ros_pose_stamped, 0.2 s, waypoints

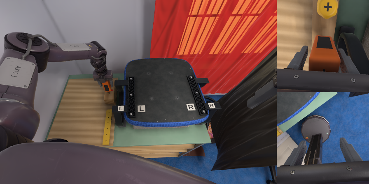R 322 -218 607, 0 0 -100, -17 -99 0, 69. L 557 378 181, 0 0 -100, 32 -95 0, 62. Base. Head 17 55. Camera 125 22 843, 55 17 -82, 29 -96 0
right_pose: {position: {x: 0.3221, y: -0.2176, z: 0.6072}, orientation: {x: -0.997, y: 0.083, z: -0.002, w: 0.002}}
right_gripper: {position: 0.0695}
left_pose: {position: {x: 0.5569, y: 0.3782, z: 0.1807}, orientation: {x: -0.986, y: -0.164, z: 0.002, w: 0.000}}
left_gripper: {position: 0.0618}
base: {forward: 0.0000, left: 0.0000, turn_left: 0.000}
head: {pan: 0.296, tilt: 0.960}

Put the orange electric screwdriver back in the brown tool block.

right_pose: {position: {x: 0.3221, y: -0.2169, z: 0.6074}, orientation: {x: -0.997, y: 0.083, z: 0.001, w: -0.001}}
left_pose: {position: {x: 0.5571, y: 0.3785, z: 0.2141}, orientation: {x: -0.987, y: -0.160, z: 0.005, w: -0.004}}
base: {forward: 0.0000, left: -0.0003, turn_left: 0.000}
head: {pan: 0.292, tilt: 0.955}
